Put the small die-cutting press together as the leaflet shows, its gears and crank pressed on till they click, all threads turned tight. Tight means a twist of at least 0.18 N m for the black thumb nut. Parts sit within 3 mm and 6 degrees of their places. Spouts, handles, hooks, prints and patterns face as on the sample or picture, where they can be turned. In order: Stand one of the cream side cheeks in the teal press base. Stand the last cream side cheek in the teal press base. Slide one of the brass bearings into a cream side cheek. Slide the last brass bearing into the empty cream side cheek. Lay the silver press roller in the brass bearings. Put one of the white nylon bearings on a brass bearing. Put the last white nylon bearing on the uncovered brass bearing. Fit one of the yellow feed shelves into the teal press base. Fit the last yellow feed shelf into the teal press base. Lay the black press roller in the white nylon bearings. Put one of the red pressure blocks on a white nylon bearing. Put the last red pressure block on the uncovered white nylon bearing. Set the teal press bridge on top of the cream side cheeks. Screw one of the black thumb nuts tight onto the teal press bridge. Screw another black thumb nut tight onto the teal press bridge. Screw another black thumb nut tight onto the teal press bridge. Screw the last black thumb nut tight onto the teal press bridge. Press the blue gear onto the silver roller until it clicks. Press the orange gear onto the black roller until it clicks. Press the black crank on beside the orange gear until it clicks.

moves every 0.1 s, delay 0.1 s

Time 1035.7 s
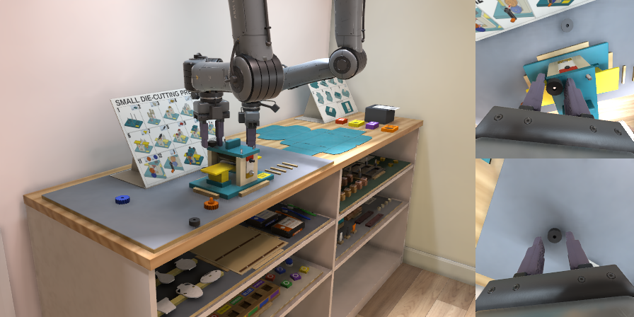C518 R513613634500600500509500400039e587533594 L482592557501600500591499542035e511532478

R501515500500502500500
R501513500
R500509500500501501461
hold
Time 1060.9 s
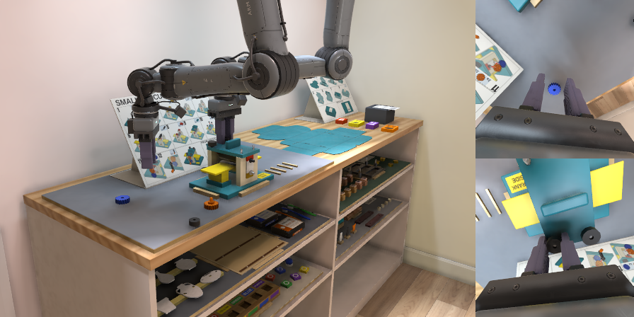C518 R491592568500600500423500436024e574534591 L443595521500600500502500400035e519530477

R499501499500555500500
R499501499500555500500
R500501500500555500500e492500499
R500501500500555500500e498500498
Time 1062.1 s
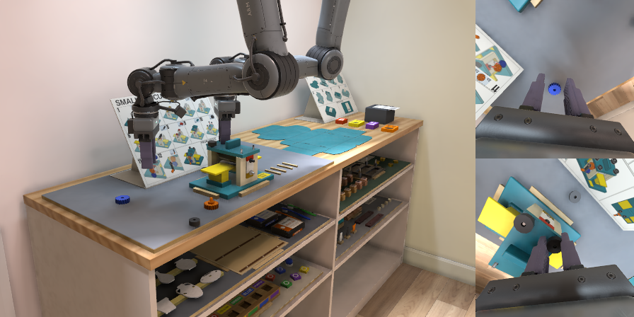C518 R491592568500600500480500598024e567533592 L443595521500600500502500400035e519530477

R501502499500515500500e502500497
R501502499500527500500
R501502499500520500500
hold
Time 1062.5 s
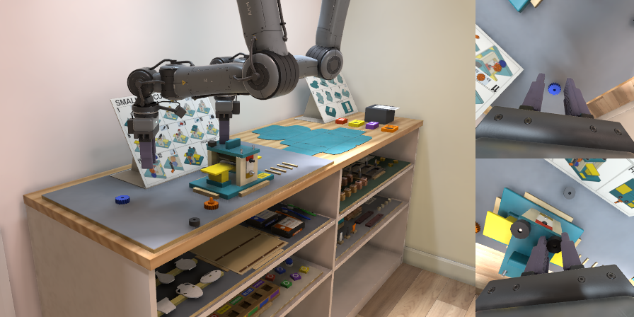C518 R491592568500600500504500600024e567533591 L443595521500600500502500400035e519530477

hold
R500501499500512500500e504500497
R500502499500521500500
R500502499500516500500
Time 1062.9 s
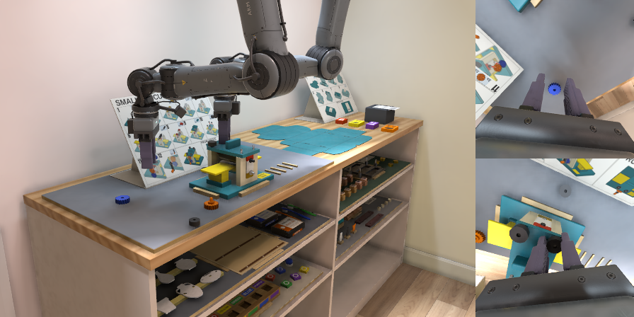C518 R491592568500600500513500599025e567533591 L443595521500600500502500400035e519530477

hold
hold
R500501499500501500510
hold
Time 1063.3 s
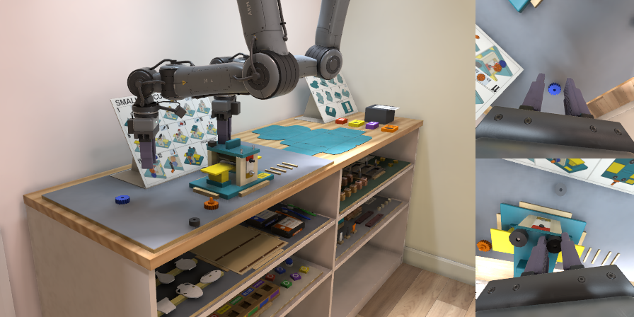C518 R491592568500600500527500596025e567533591 L443595521500600500502500400035e519530477

hold
hold
hold
hold
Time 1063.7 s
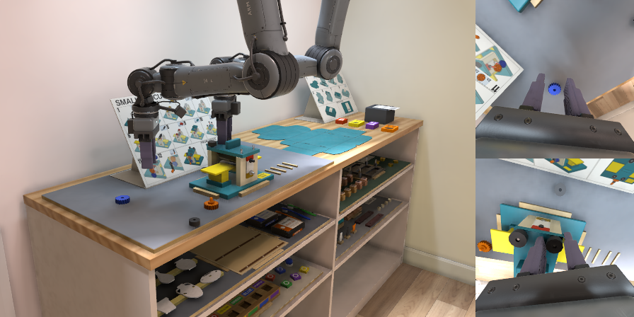C518 R491592568500600500528500596035e567533591 L443595522500600500502500400035e519530477

hold
R500501499500499500500
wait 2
R500499500500489500500
R500497500500478500500
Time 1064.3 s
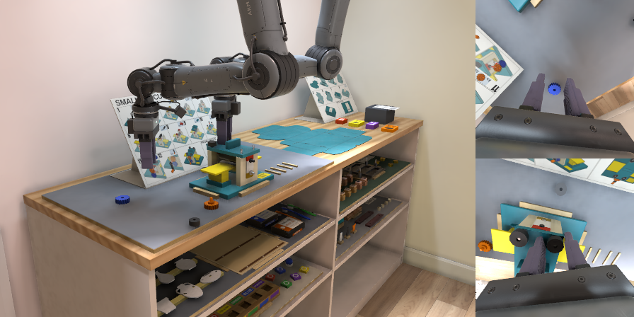C518 R491592568500600500526500597035e567533591 L443595521500600500502500400035e519530477

R500494500500467500500
R500492500500461500500
R500493500500465500500
R499493500500474500500 L501499501500500500504
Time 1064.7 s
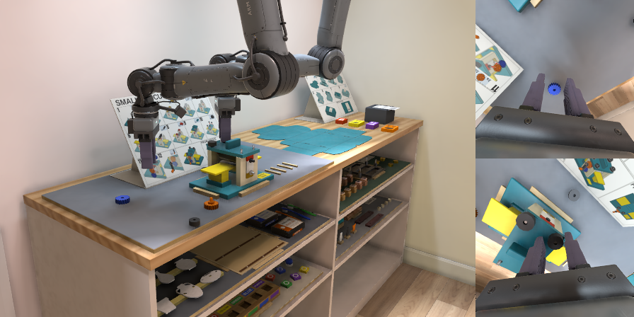C518 R491589568500600500483500599035e569533594 L443595521500600500502500400035e519530477

R501489501500485500500 L506497505500502500500
R503483505500491501540 L513495512500506500500
R510478516502483503540 L523492521500511500500
R518478529504470504540 L532488529500515500500
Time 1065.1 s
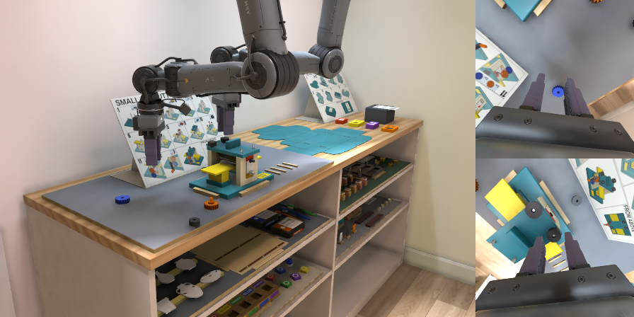C518 R492583569499600501453499588035e570533599 L447594525500600500495500400039e518530475

R523487538507460505540 L539486534500517499500
R522498541509456506540 L540485535500517499500
R519505542511455505540 L539485535501517499500
R516509542512455502539 L539486535501518500500
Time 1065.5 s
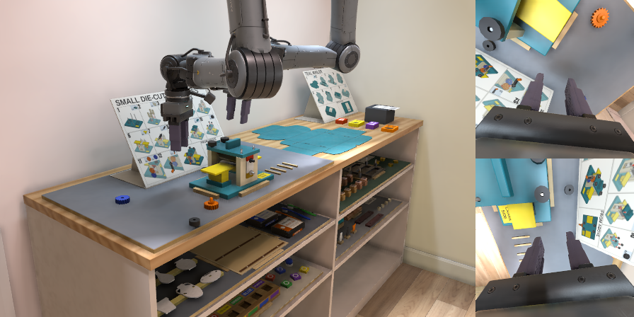C518 R501579586488599509412485545047e585530612 L463587540500600499470499405039e509529464

R513512541511455499500 L539489535500518500500
R511513540510455496500 L536492532500517499500
R509514539508456492500 L527499524501512499500
R506515539506456490500 L516504516501507500500
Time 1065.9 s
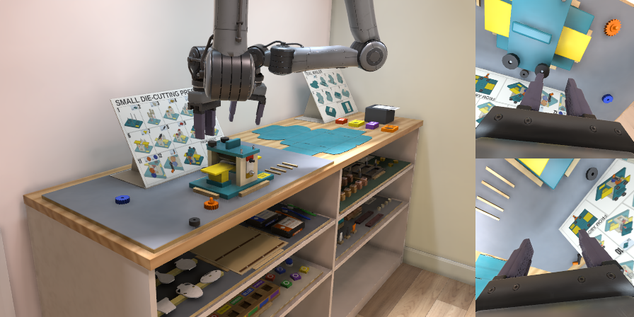C518 R507584604483598514404487476079e604527602 L479583554500600500447500415039e497530466

R503515537503455488500 L506507507500503500500
R501515537501455486500 L502509503
R496514537498454487500 L501511501
R492513535496454488500 L500513500
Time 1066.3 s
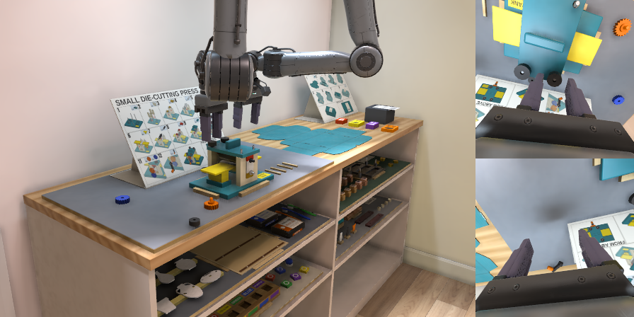C518 R508590620494599509440503420079e598531586 L482587557500600500444500417039e497531469

R488513534495457490500 L499512499
R485514536495463493500 L499509501
R478515537495477497500 L500504501
R471516539496490499500
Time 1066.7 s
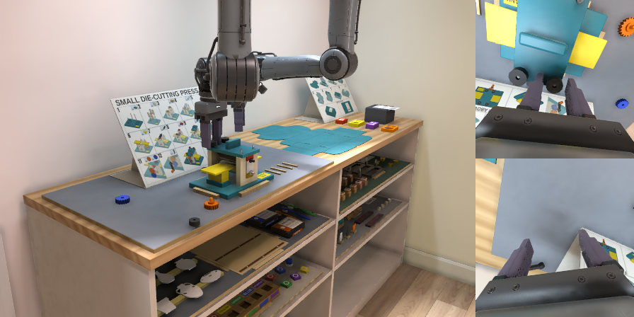C518 R502597636505600500495500400079e578534588 L482592557500600500444500417039e500531470

R466517539498496501500
R464517537499498503500
R463519533499498504500
R463519529499498503500
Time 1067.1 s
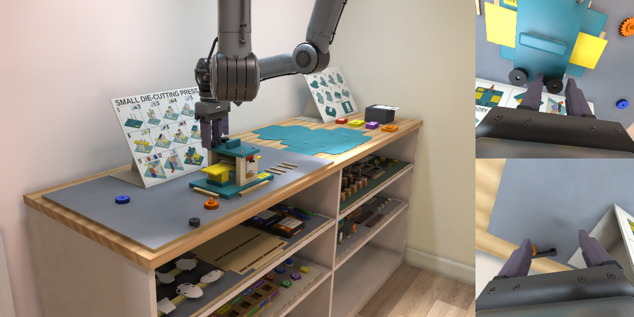C518 R486604652503600496502496400079e559531602 L482592557500600500444500417039e500531470

R473517520500499502500
R485514512
R495510504 L501501499
hold
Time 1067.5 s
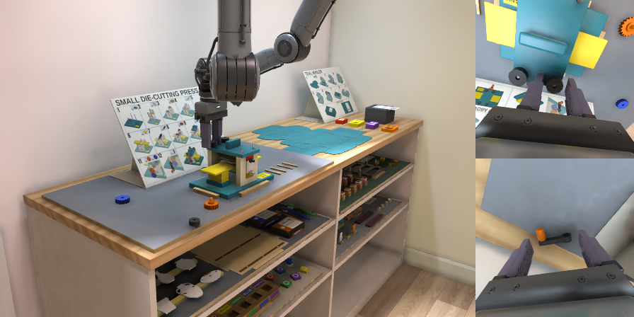C518 R476611660501600495504495400079e545523614 L482592557500600500444500417039e500531470

R500500500
hold
L500500500500500500461
hold
hold
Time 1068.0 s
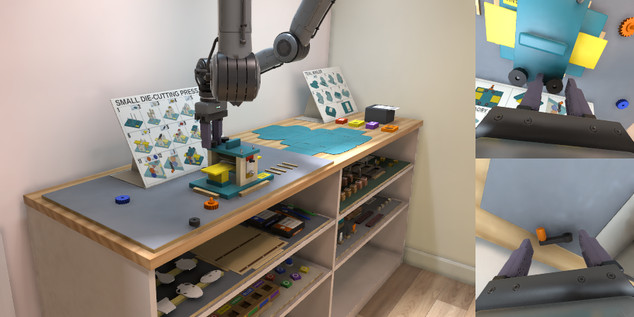C518 R476611660500600496504496400079e545523615 L482592557500600500444500417039e500531470

hold
hold
hold
L500500499500504500500
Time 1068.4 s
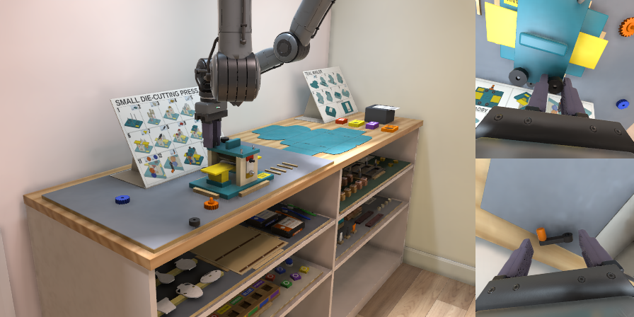C518 R476611660500600496504496400079e545523615 L482592557500600500444500417025e500531470

L499500500500520500500
L499500499500534500500
L500500499500526500500
hold
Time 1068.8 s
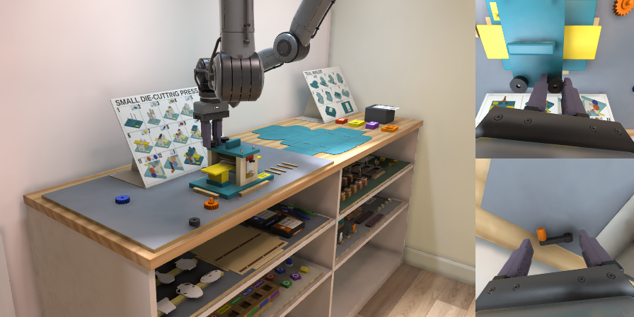C518 R476611660500600496504496400079e545523615 L482592557500600500424500435027e502531469

L499500499499503500500
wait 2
L499500499500500500510
L499500499500500500509
hold
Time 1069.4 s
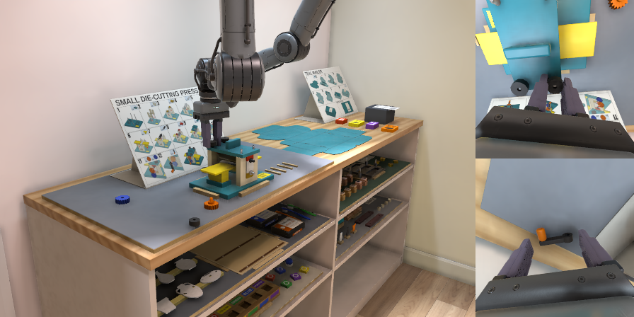C518 R476611660500600496504496400079e545523615 L482592557500600500419500442026e502531469

hold
hold
hold
L500499500
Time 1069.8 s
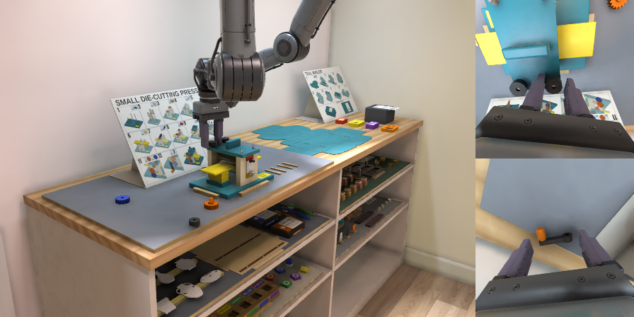C518 R476611660500600496504496400079e545523615 L482592557500600500419500442035e502531469

L500493502500502500500
L499487505500507500500
L495485514500520500500
L493486522500533500500
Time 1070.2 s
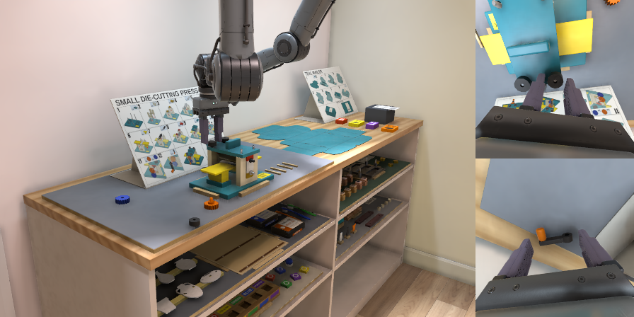C518 R476611660500600496504496400079e545523615 L482588558500600500414500449035e501531470

L492492527500540500500
L491499528500542500500
L491508528500542500500
L492516527501541500500
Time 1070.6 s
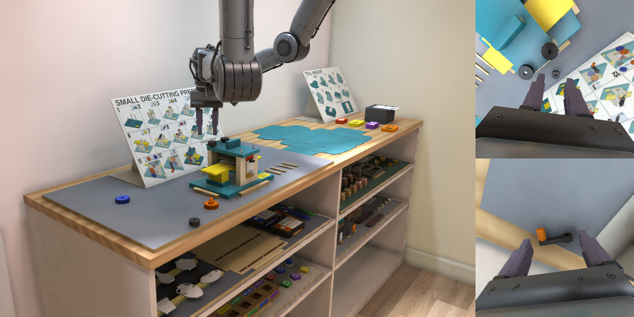C518 R476611660500600496504496400079e545523615 L478586570500600499400500508035e501533481

L493529522501534500500
L495540516500524500500
L497545508500513500500
L499543502
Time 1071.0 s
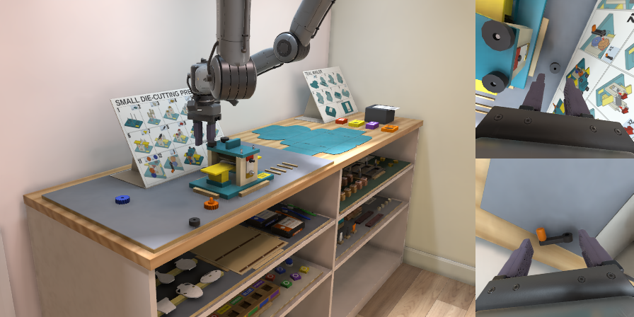C518 R476611660500600496504496400079e545523615 L475600579500600499414501551035e498534492

L500533499
L500520499
L500509500
hold
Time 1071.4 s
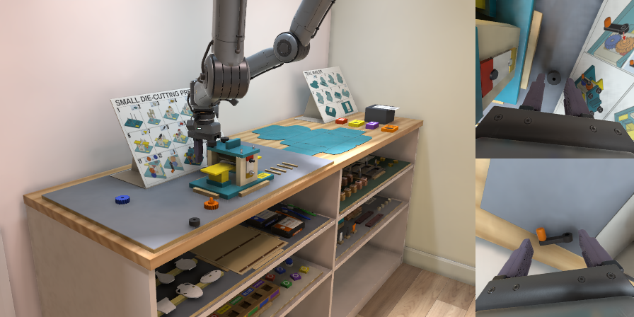C518 R476611660500600496504496400079e545523615 L475612579500600500415500552035e495534494

hold
L500500500
hold
L501503500
L501507500
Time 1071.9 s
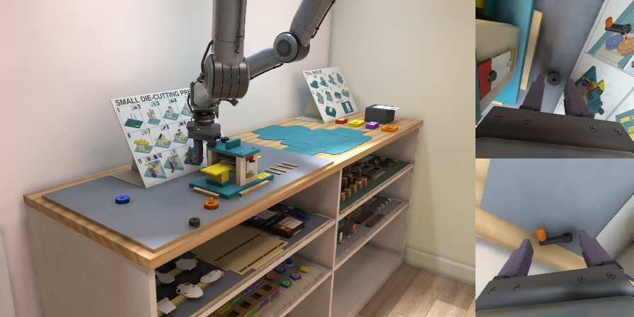C518 R476611660500600496504496400079e545523615 L475613579500600500414500552035e495534494

L501511501e501501502
L500513501e501500504
L501512500
L500508500500501500465
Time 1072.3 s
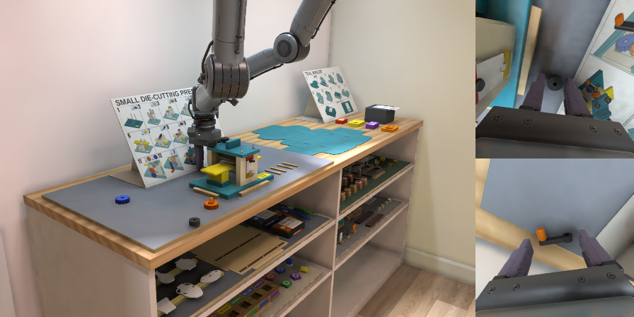C518 R476611660500600496504496400079e545523615 L475618579500600500415500552035e495534495

L500504500
L500503500500500500500
hold
hold
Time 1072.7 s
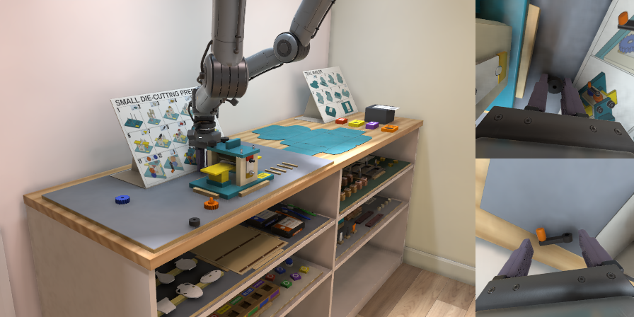C518 R476612660500600496504496400079e545523615 L475619579500600500415500552025e494533496

hold
L500500500
L500493500
L500483500
L500468500
L500456500
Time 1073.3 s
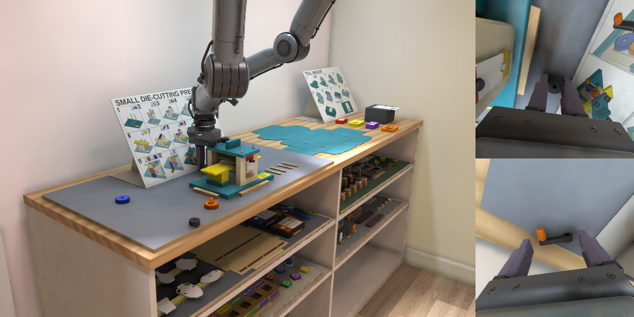C518 R476611660500600496504496400079e545523615 L475616579500600500415500552025e495534495

L501451499500501500500
L505451499500503501500
L517457496498510502500
L531464493497519504500
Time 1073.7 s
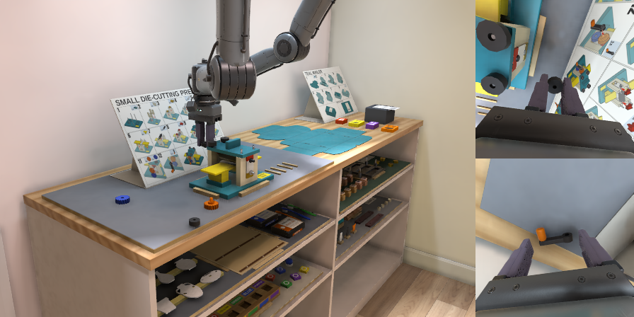C518 R476611660500600496504496400079e545523615 L476598579500600501415500553025e499534491

L540473489496529504500
L542481488495536504500
L536488489495541501500
L526493490495543498500
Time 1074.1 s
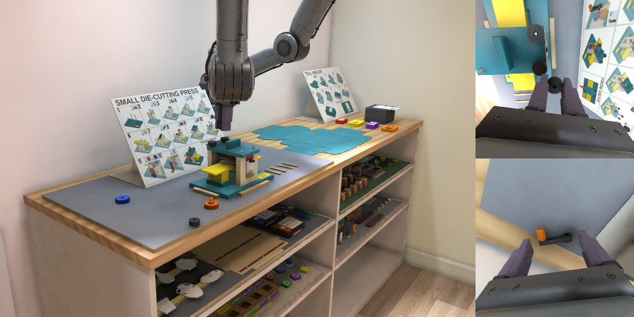C518 R476611660500600496504496400079e545523615 L489583575494600497438498578025e498534487

L512496491496545496500
L497498493498546494500
L480500495499545493500
L468500498501543494500
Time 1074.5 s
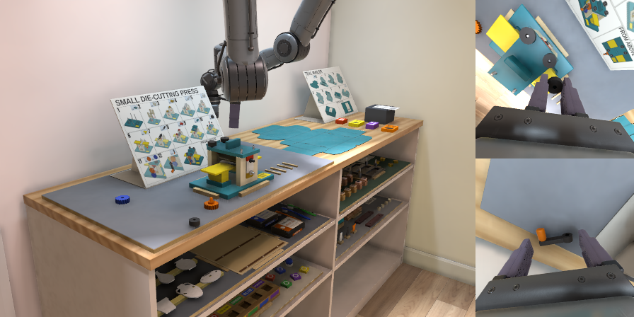C518 R476611660500600496504496400079e545523615 L497580571496600496509504600025e506533486

L458500500502540497500
L455502500502534499500
L463503500501524500500
L477502501501514501500
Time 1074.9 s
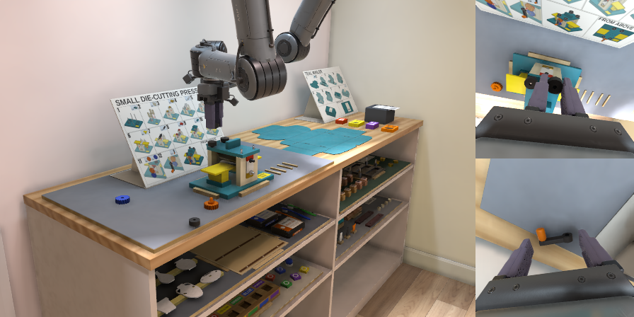C518 R476611660500600496504496400079e545523615 L481581570501600499563500578025e514532492

L489502501501507501500
hold
hold
hold
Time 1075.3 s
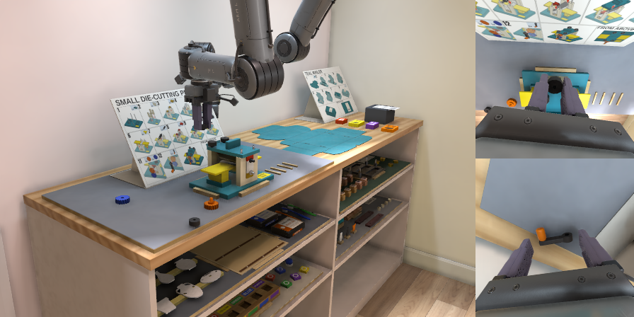C518 R476611660500600496504496400079e545523615 L474582571500600500573500568025e513533495

B496499500
B486496500
L502500499 B472492500
B459488500
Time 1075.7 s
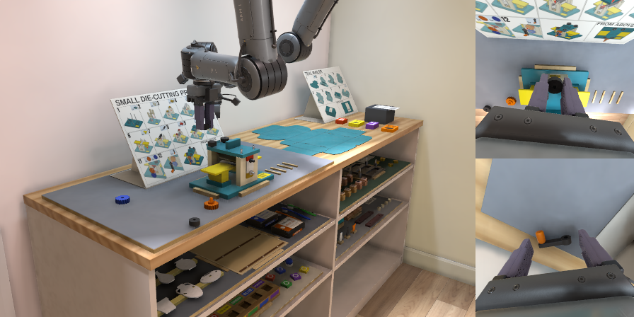C518 R478611659500600496504496400079e547523614 L476581570500600500573500569025e515533494

B450485501
B446484501
B448484501
B454486500
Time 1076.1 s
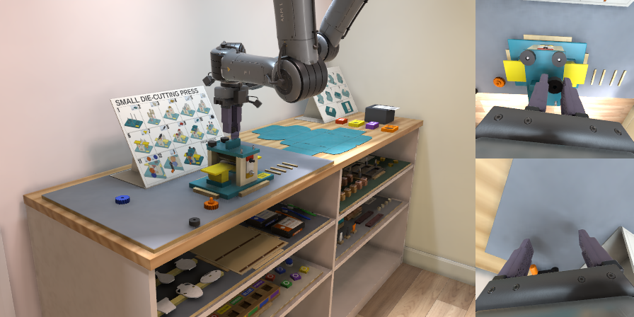C518 R501612649500600496504496400079e567523606 L500582560500600500573500569025e535533485

B465489500
B479494500
hold
hold
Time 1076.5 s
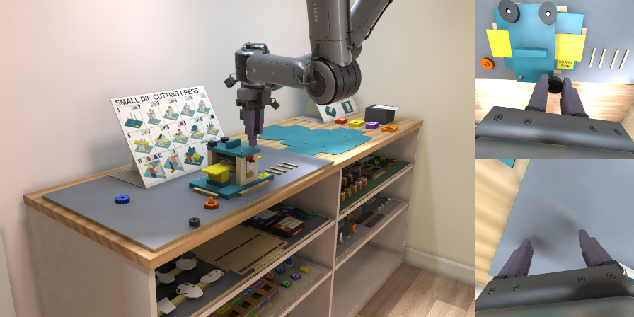C518 R514612644500600496504496400079e582523599 L513582555500600500573500569025e550533479

hold
hold
hold
hold
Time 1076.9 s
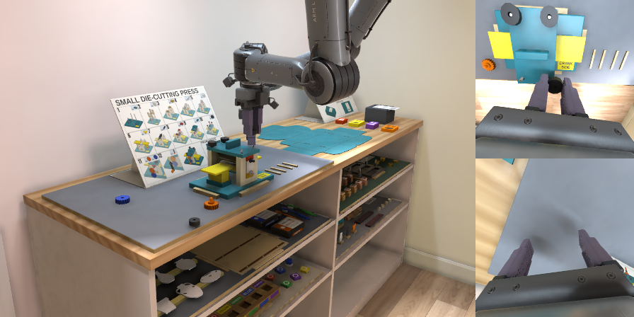C518 R513611644500600496504496400079e582523599 L512582555500600500573500569025e550533479

L500500500500485500500
L500501499500470500500
L500501498500461500500
L500501499500456500500
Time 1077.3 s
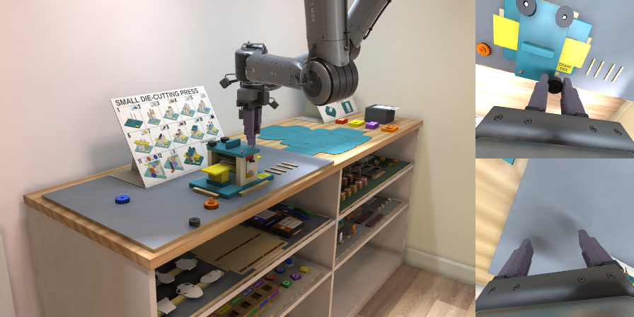C518 R513611644500600496504496400079e582523599 L512582555500600500549500587025e549533477

L500501499500454500500
L500500499500453500500
L501500499500453500500
L500501499500453500500
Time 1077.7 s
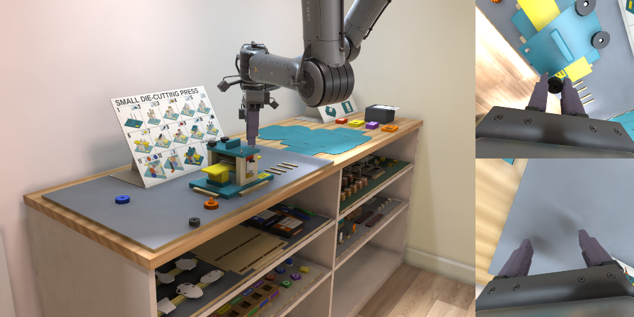C518 R513611644500600496504496400079e582523599 L512582554500600500490500599025e546533473

L500501499500453500500
L500501499500453500500
L501501499500453500500
L500501499500453500500
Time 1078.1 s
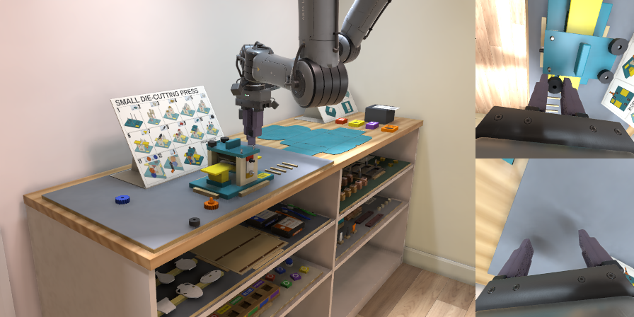C518 R513611644500600496504496400079e582523599 L512582554500600500427500568025e542533469

L500501499500453500500
L500501499500453500500
L501501499500453500500
L500501499500453500500
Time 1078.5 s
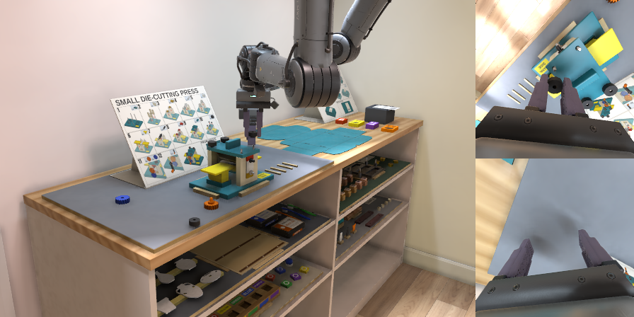C518 R513611644500600496504496400079e582523599 L512583553500600500400500494025e538533467

L500501499500453500500
L500501498500453500500
L500501498500453500500
L500501499500453500500
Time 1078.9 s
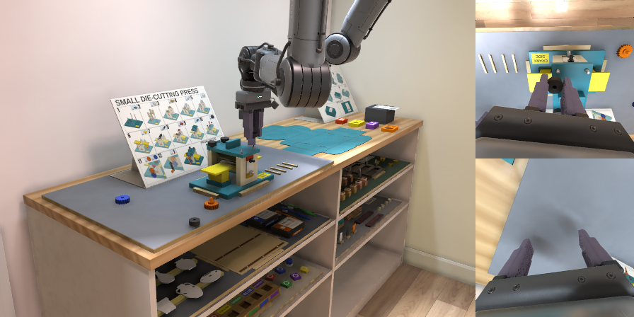C518 R513611644500600496504496400079e582523599 L512583553500600500429500430025e534533466

L501501499500453500500
L500501499500453500500
L500501499500453500500
L500500499500453500500
